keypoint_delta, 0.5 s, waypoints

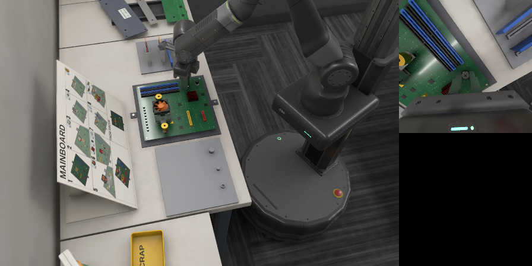R -36 1014 936, 0 100 0, 35 0 94, 19. Base. Camera 1882, 1 82 58, 100 -1 0

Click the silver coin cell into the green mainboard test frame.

R501502500494500487505500515 B500500500
